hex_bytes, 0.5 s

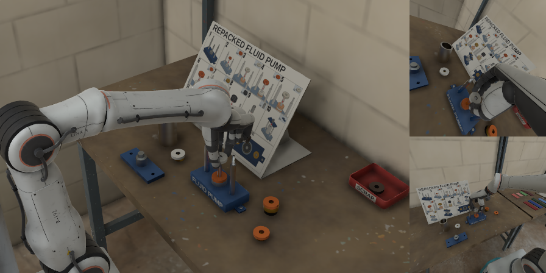R 39 983 1222, 1 100 3, 34 -3 94, 30, tips 22 39 177, 34 90 178, 9 91 178, -14 61 79, -31 59 72. Base. Camera 1104, 0 60 80, 100 0 0

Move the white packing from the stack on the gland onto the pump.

7FC7F984C800800800E34800800800800800800800800800800800800800800800800800800
